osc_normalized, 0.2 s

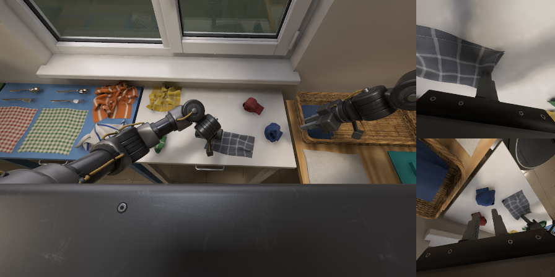R 445 -378 979, 24 33 -91, -80 60 0, 28. L 467 -9 816, 28 -5 -96, 19 98 0, 0. Base. Head 0 64. Camera 111 0 1538, 44 0 -90, 0 -100 0

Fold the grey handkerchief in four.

[0.000, 0.000, 0.000, 0.000, 0.000, 0.000, 0.50, -0.004, -0.006, 0.023, 0.011, 0.029, -0.001, 0.73, 0.000, 0.000, 0.000, 0.000, 0.000]
